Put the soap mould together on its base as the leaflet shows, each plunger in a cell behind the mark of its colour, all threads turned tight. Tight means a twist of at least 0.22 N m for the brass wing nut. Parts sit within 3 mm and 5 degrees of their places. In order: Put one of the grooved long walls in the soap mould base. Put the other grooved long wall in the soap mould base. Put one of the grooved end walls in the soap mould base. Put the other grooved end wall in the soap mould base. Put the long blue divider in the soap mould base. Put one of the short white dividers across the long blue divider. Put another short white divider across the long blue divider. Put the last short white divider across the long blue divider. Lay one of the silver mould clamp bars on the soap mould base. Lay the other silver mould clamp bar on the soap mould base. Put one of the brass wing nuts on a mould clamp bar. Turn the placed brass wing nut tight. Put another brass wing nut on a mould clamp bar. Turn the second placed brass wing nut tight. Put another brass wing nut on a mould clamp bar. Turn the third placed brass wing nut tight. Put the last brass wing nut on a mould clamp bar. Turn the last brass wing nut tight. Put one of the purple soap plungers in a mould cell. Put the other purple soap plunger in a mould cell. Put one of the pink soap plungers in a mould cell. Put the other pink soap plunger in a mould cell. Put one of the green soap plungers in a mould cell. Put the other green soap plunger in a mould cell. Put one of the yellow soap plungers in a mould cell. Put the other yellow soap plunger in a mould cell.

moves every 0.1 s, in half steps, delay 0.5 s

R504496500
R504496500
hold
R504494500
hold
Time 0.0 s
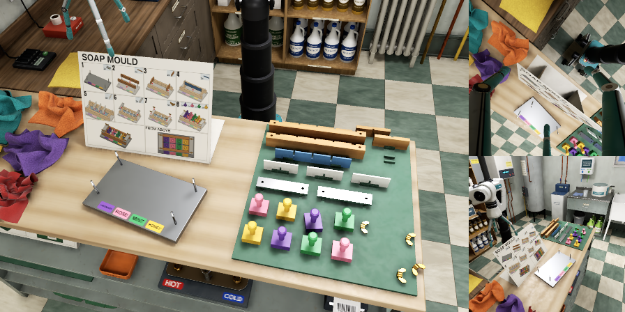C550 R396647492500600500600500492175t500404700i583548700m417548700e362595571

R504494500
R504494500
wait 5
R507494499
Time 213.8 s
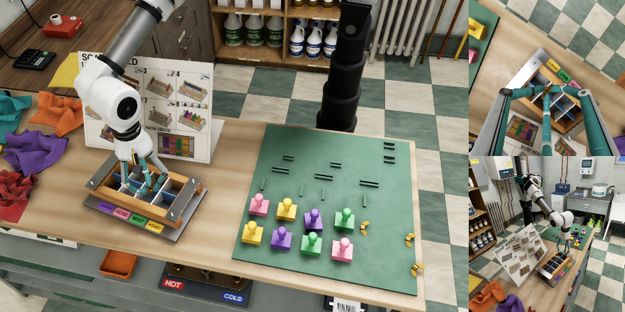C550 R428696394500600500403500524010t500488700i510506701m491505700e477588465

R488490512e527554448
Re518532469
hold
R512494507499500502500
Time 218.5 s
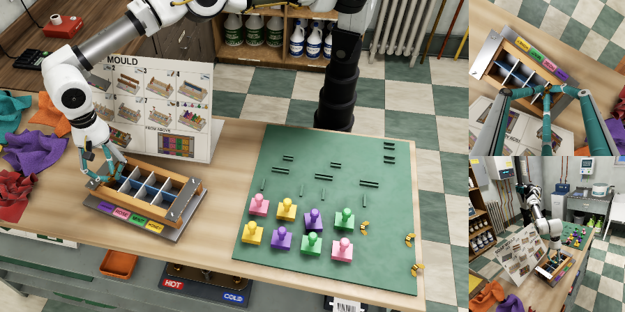C550 R405696404501600500405501531010t500488700i510506701m491505700e474608463

R580498412498488499500 B494502476
R580496412498486499500 B494502476
R578496412500486500500 B493502476
R577496413500488500500 B493502477
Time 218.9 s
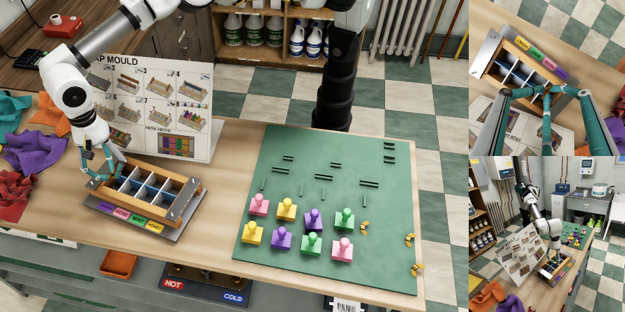C550 R404696405500600500405500532010t500488700i510506701m491505700e470604467

R575498417500488500500 B494502478
R574498419500490500500 B494502478
R570498424500488500500 B494501479
R563498429500490500500 B495501481
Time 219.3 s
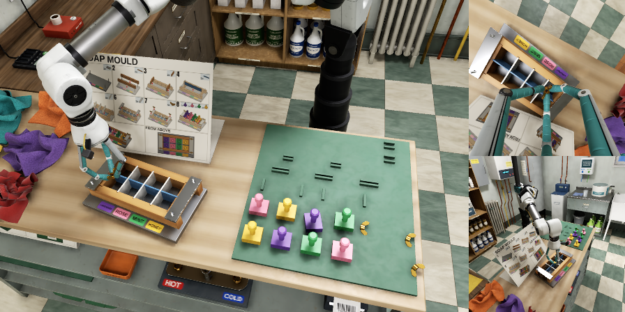C550 R404696406500600500405501532010t500488700i510506701m491505700e466601471

R559498434498490499500 B496502483
R555498439498492499500 B496502485
R548496449499492502500 B496501486
R543496457500494500500 B496501488
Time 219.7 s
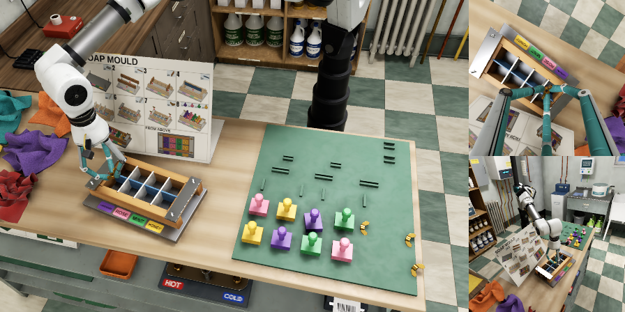C550 R404696406500600500405500532010t500488700i510506701m491505700e462599473

R536498463500494500500 B497501490
R531498470 B498500493
R523496477 B499500495
hold
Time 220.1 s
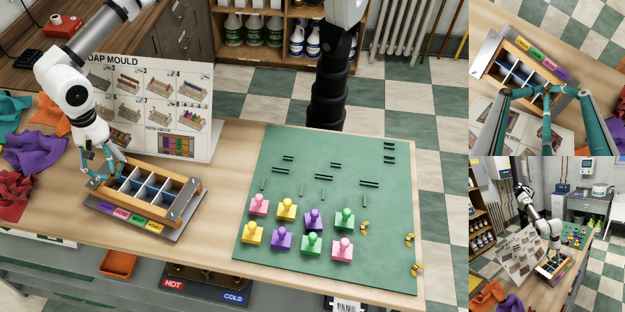C550 R404696405501600500405501532010t500488700i510506701m491505700e459598475

R509498495
hold
hold
R506498502
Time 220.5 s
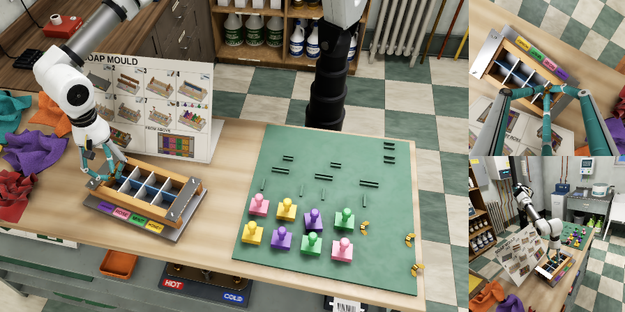C550 R405696405500600500405500531010t500488700i510506701m491505700e458598476

hold
hold
hold
R515496496500498500500
R530496487
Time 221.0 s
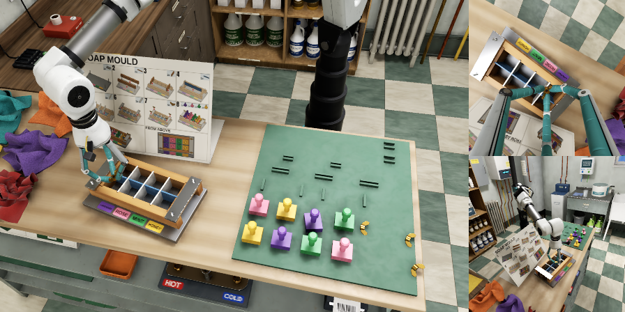C550 R405696404500600500405501531010t500488700i510506701m491505700e458598476

R553494473500494500500
R579494458500490500500
R605496443500486500500
R626498431500484500500
R637502425500484500500
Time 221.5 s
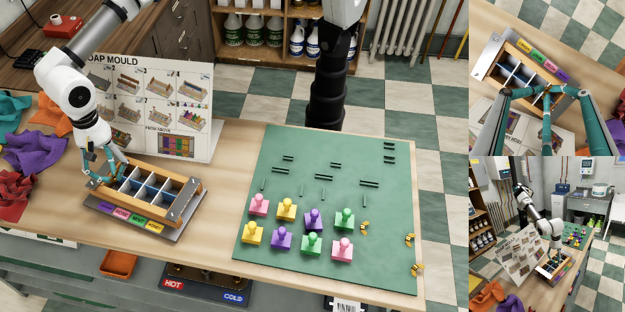C550 R406696403500600500405501531010t500488700i510506701m491505700e458597476

R635506426500484500500
R617514437500486500500
R591520452500490500500
R559524469
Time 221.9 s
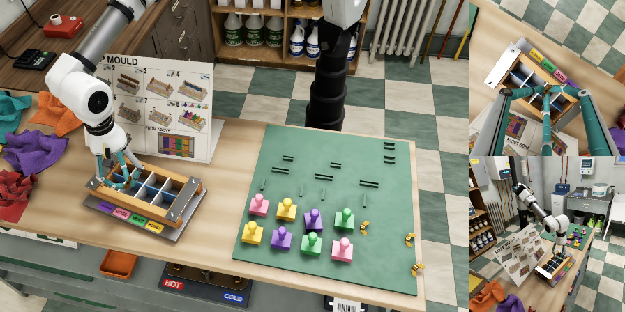C550 R418695396500600500403500526010t500488700i510506701m491505700e460594474

R533524484498496499500
R518520495
R509516500
hold
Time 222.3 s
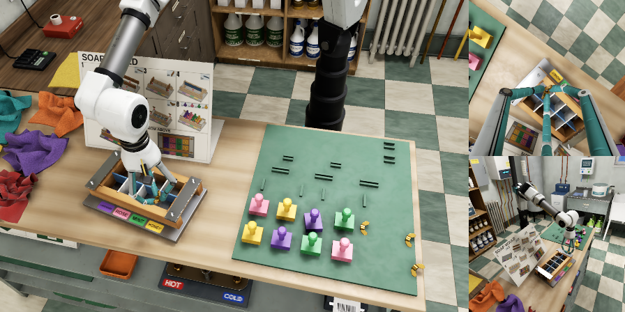C550 R438697385500600500402500517010t500488700i510506701m491505700e463591468

R501504503500500500500
R501500503
hold
hold
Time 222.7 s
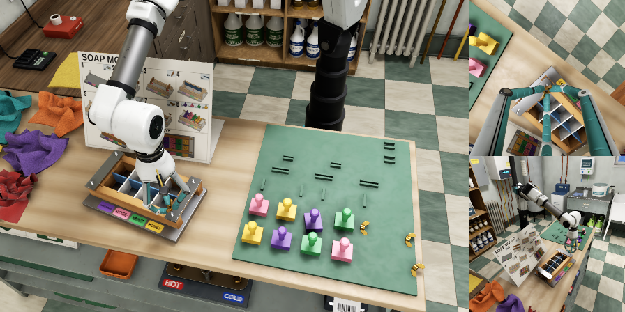C550 R443701382500600500401500515010t500488700i510506701m491505700e465593464

hold
R501500503
R500504504
R498508504
R498510506
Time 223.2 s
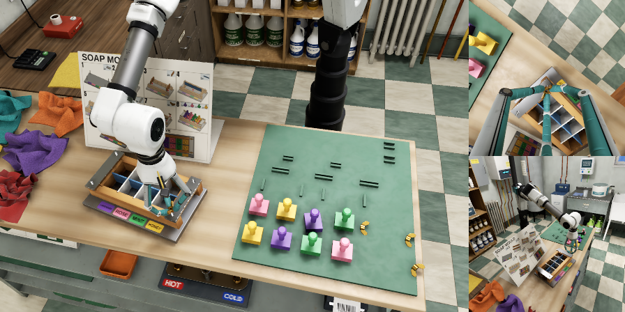C550 R444702381500600500401500515010t500488700i510506701m491505700e465593464

R498510504
R500510504
R501512503
R503512503
R503512503
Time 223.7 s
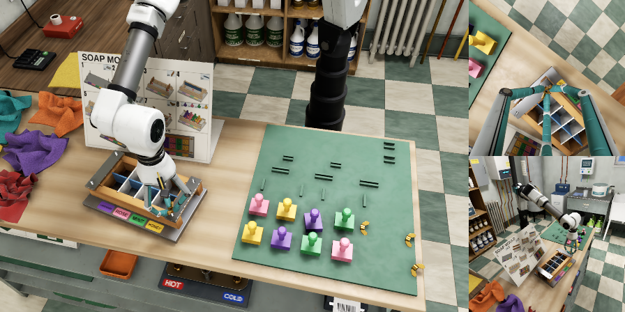C550 R443703382500600500401500515010t500488700i510506701m491505700e464594464

R502496501
R502492501
hold
hold
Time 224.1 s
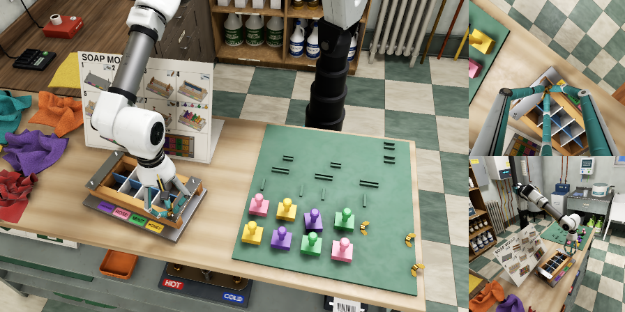C550 R443705382500600500401500515010t500488700i510506701m491505700e464595463

hold
hold
R502498501
hold
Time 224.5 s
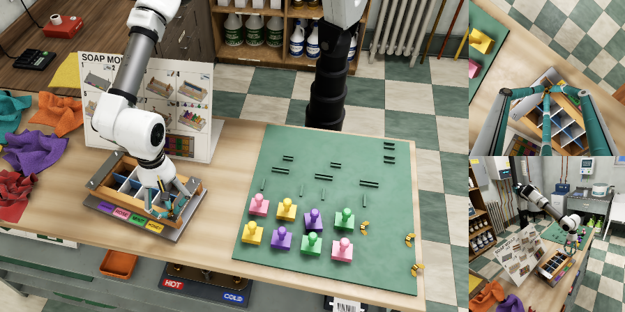C550 R443706382500600500401500515010t500488700i510506701m491505700e464595463

hold
R504498502
hold
R503498503
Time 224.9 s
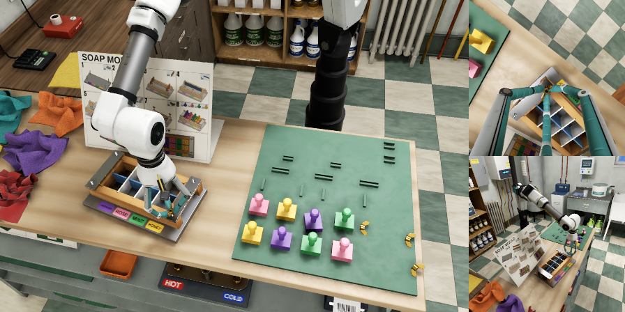C550 R443705382500600500401500515010t500488700i510506701m491505700e464595463

R502498505
R500498504
R498498504
R500498500
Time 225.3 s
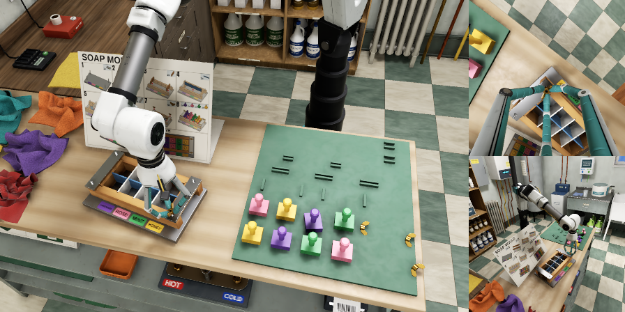C550 R443705382500600500401500515010t500488700i510506701m491505700e464595463

hold
R503498499
hold
hold
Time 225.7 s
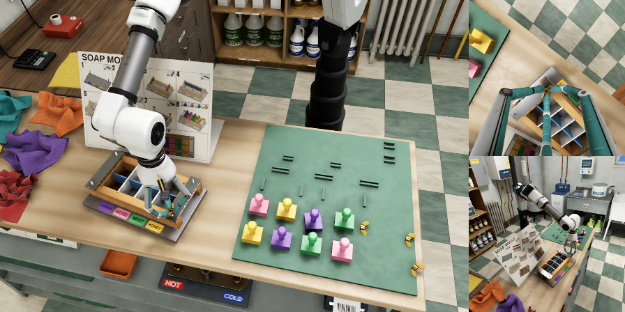C550 R443705382500600500401500515010t500488700i510506701m491505700e464595463

R503498503
hold
hold
hold
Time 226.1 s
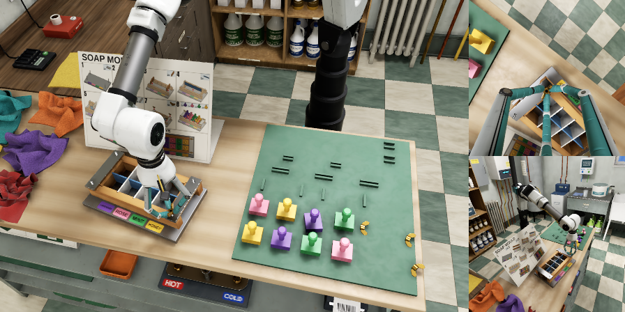C550 R443706382500600500401500515010t500488700i510506701m491505700e464595463

hold
hold
R501498503
R502502501
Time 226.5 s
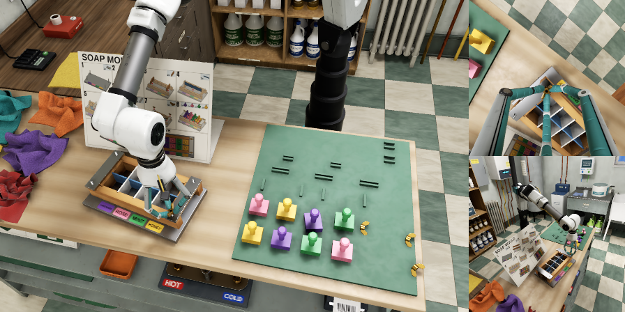C550 R443706382500600500401500515010t500488700i510506701m491505700e464595463

R502506501
R502510501
R501512503
R501512503
hold
R502496501
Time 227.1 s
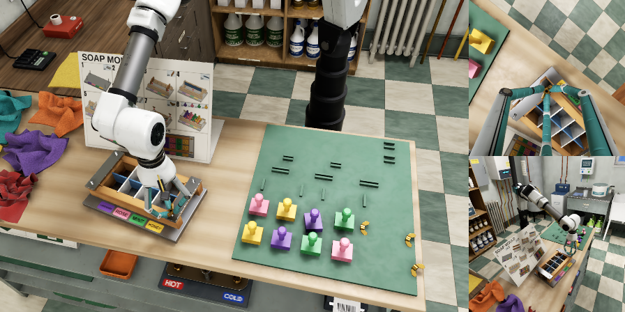C550 R443706382500600500401500515010t500488700i510506701m491505700e464595463

R502496501
hold
hold
hold
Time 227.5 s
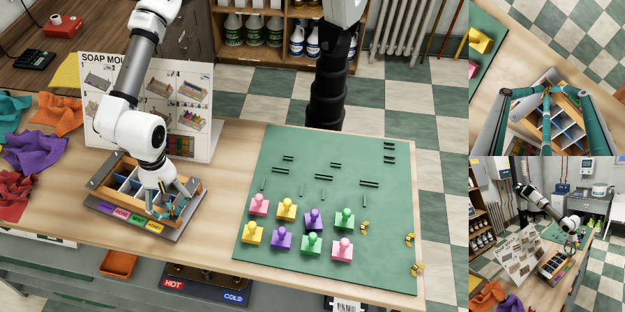C550 R443707382500600500401500515010t500488700i509506700m491504700e464596462

hold
Rt500501500i494494498m507496498
Rt500501500i499499500m501499500
Rt500500499i501500500m499500500
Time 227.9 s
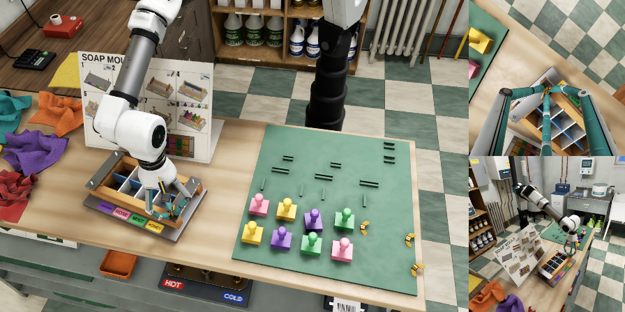C550 R443707382500600500401500515010t500488700i509506700m491504700e464596462

Rt500500499i501501500m499501500
Rt500499500i502501500m499501500
R501498503t500498500i503501500m498501500
Rt500493500i507503499m494504499
Rt500489499i510505499m490507499
Rt500489499i511506499m489507499
Rt500494500
hold
Ri501500500
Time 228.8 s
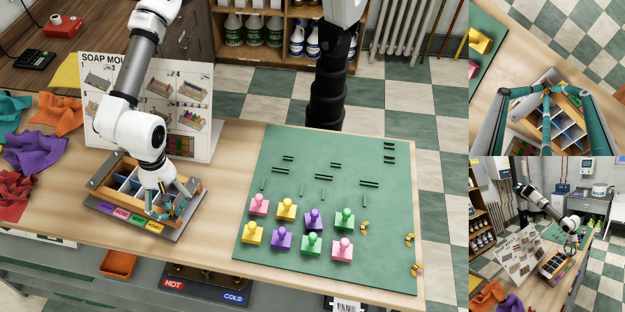C550 R443707382500600500401500515017t500484700i512508701m487506701e464596462

R504496502
R506494502
R506490502
R503488503
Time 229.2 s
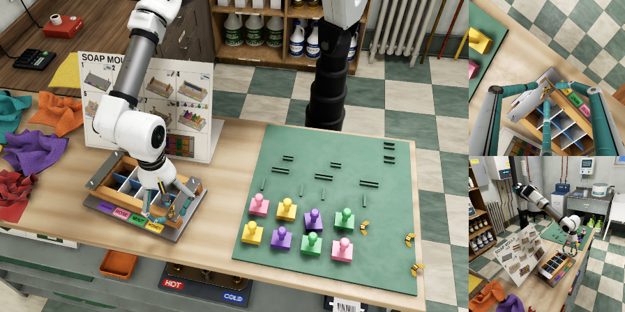C550 R443707382500600500401500515044t500472700i524514699m475514699e464596462

R495488496
R484490482
R468494473
R450496478
R444498499
R447498527
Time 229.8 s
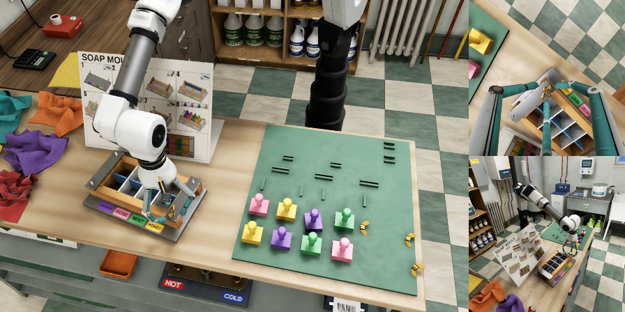C550 R443707382500600500401500515044t500472700i525514699m475514699e464595463

R464496548
R488496558t500504499
R515496557
R542498540t500504499
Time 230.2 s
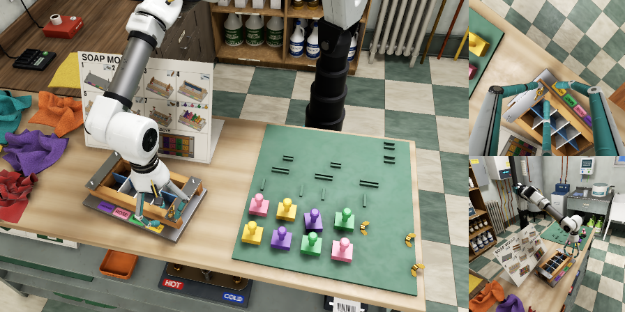C550 R439706378500600500401500515044t500472700i525514699m475514699e465599460

R553498519
R555498485
R538498462t500496501
R516500448t500494501
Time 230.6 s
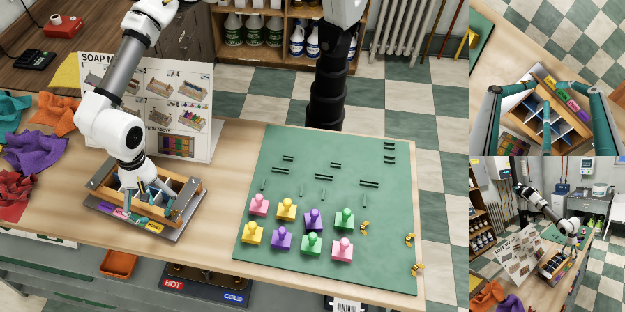C550 R432706383500600499401501515045t500469700i525514699m475514699e464598463

R488500451t500493501
R467500461t500492501
R455500483t500492502
R453502512
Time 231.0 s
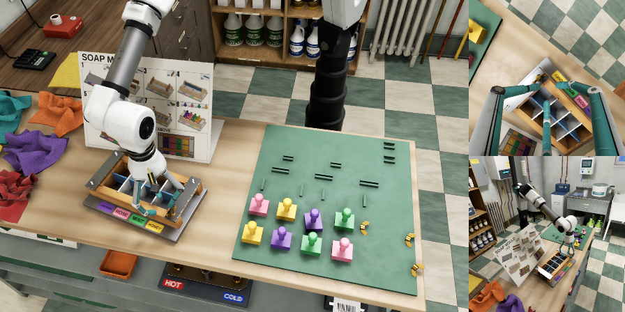C550 R438706387500600500401500515040t500478698i525514699m475514699e463593466

R465498541t500503500
R489496556t500505499
R516496557t500507499
R541496542t500507499
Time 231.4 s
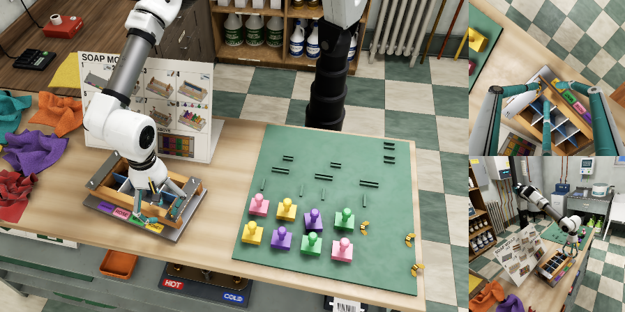C550 R438706380501600500401501515045t500470699i525514699m475514699e465598460

R553498523
R555498493502498501500
R543498466
R520498450t500494501
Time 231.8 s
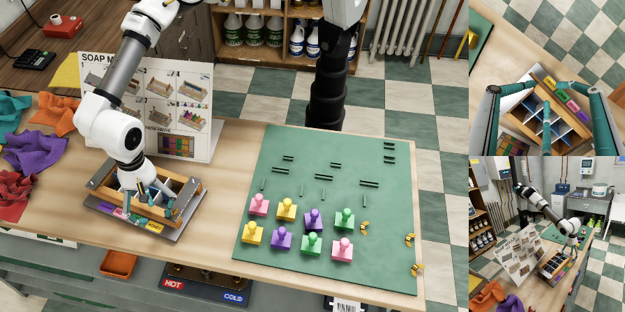C550 R432706382501600499401501515048t500466700i525514699m475514699e464598462

R492500448t500494501
R469500460t500493501
R457500479t500493501
R452502510t500498500
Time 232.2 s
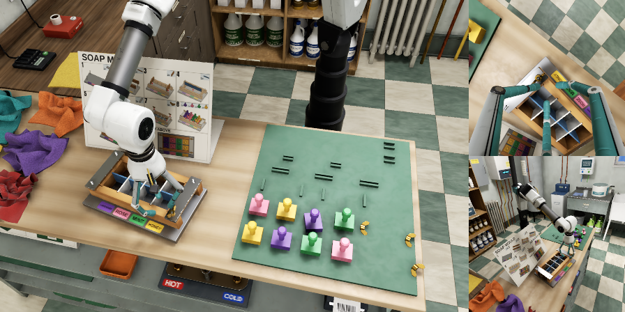C550 R437706387500600500401500515040t500478698i525514699m475514699e464593466

R462498538t500502500
R485496555t500505500
R512496558t500507499
R537496546t500506499
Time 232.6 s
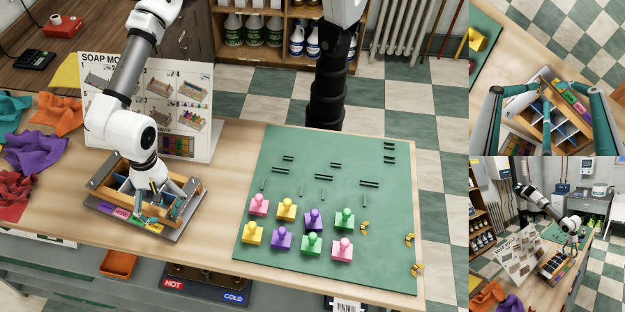C550 R438706380500600500401500515045t500470700i525514699m475514699e465598460

R551498529t500505499
R556498496
R545498467t500497501
R524498449t500494501
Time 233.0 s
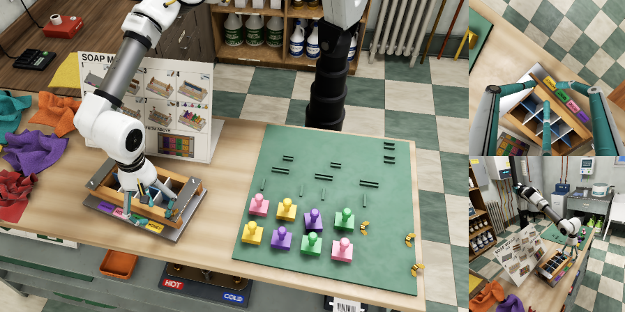C550 R432707382500600500401500515047t500466700i525514699m475514699e464598461

R496498448t500493502
R472498459t500493502
R456500476t500493502
R451502507
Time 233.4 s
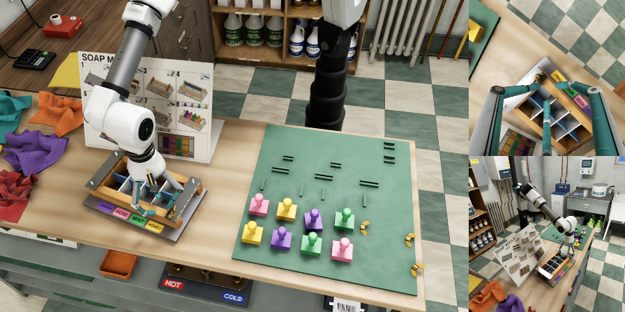C550 R437706387499600500401499515040t500478698i525514699m475514699e464593465

R460500533
R481496553t500505499
R508496558t500507498
R534496552t500507498
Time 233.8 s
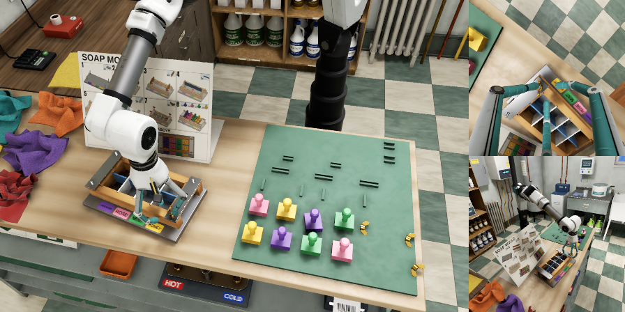C550 R438706380500600500401500515045t500470700i525514699m475514699e466597460

R552496531
R556498501
R547498472
R527498453t500495501
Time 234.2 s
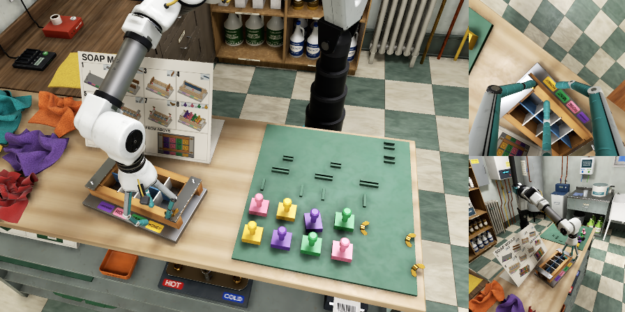C550 R432707381500600500401500515048t500466701i525514699m475514699e465598460

R503498449t500494501
R474498458t500494501
R466498472t500496501
R481500488
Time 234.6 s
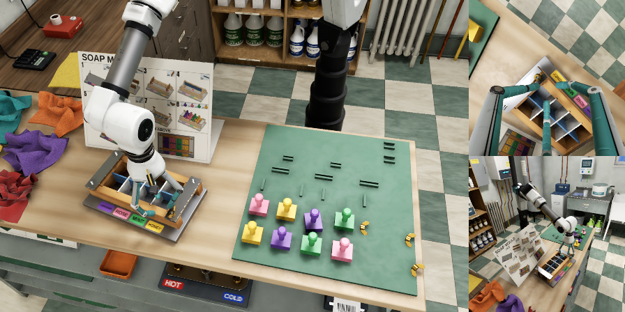C550 R437707387499600500401499515040t500477698i525514699m475514699e464593465

R504498500t500503500
R524500510t500504500
R528500516t500504499
Rt500503499
